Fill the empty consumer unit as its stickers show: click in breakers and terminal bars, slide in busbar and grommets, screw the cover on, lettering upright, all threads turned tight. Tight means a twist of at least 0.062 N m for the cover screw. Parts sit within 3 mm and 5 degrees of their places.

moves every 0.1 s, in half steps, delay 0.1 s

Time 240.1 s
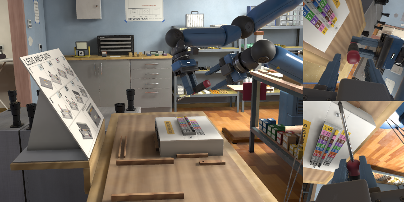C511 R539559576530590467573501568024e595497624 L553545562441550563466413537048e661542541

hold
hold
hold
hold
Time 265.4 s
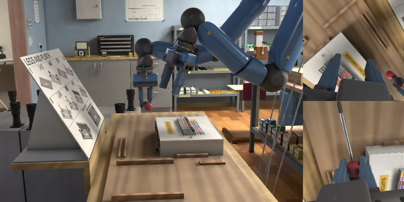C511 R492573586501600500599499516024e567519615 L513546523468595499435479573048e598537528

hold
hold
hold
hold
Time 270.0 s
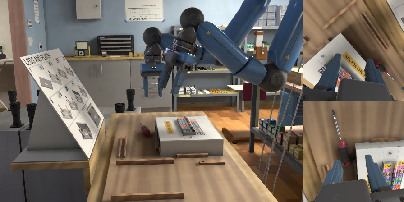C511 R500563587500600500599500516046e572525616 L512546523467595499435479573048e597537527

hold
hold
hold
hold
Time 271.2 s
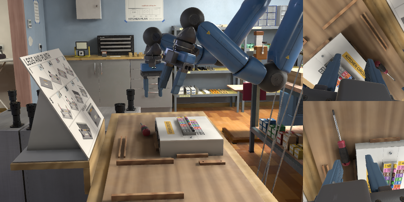C511 R501563587500600500599500516046e572525616 L512546523467595499435479573048e597537527

done
